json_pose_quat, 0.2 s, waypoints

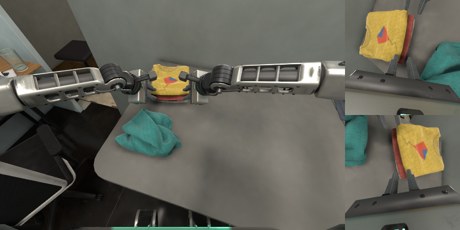R 543 -56 866, 50 40 -77, 84 -2 54, 24. L 545 81 866, 49 -42 -77, -84 2 -54, 24. Base. Head 0 53. Camera 114 0 1283, 61 0 -80, 0 -100 0
{"right": {"position": [0.543, -0.056, 0.866], "rotation": [0.058, 0.628, 0.699, 0.336], "gripper": 0.024}, "left": {"position": [0.545, 0.081, 0.866], "rotation": [0.051, -0.615, 0.711, -0.338], "gripper": 0.024}, "base": [0.000, 0.000, 0.000], "head": [-0.001, 0.919]}

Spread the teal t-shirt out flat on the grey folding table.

{"right": {"position": [0.533, -0.054, 0.878], "rotation": [0.040, 0.637, 0.701, 0.319], "gripper": 0.028}, "left": {"position": [0.538, 0.087, 0.877], "rotation": [0.032, -0.624, 0.712, -0.322], "gripper": 0.028}, "head": [0.001, 0.919]}
